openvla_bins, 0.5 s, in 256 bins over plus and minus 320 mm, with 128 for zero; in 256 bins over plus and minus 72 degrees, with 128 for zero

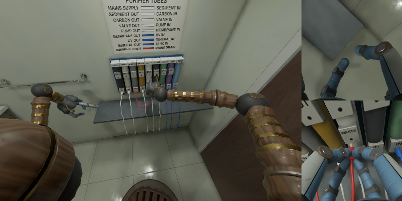R -3 -122 860, -23 -32 92, 56 73 39, 8, tips 0 -14 178, 13 0 178, 0 14 178, -15 0 178. L -532 80 789, 21 48 85, 7 86 -50, 24, tips 0 22 179, 146 0 158, 0 -22 179, -146 0 157. Base. Head 15 44. Camera 1586, 0 -72 -70

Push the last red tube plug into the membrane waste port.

127 125 132 129 127 127 0 128 128 128 128 128 128 128 128 128 128 128 128 128 128 128 128 128 128 32 128 128 128 128 128 128 128 128 128 128 128 128 128 128 128 128 128
